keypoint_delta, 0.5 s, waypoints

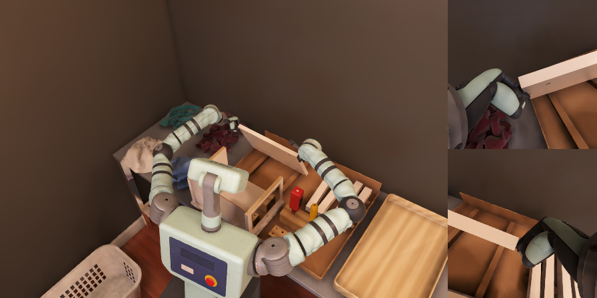R 237 1160 1102, -43 88 20, 74 21 63, 0, tips 18 37 68, 15 39 104, 5 36 63. L -28 1161 1330, 39 89 -26, -54 -1 -84, 0, tips 18 -37 67, 15 -39 104, 5 -37 62. Base. Camera 1373, -6 69 72, 100 9 0

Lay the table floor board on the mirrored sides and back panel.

R508480515499499502499499502t500500499i502491496 L517479510500501500500501499t500500500i501504499m500500500
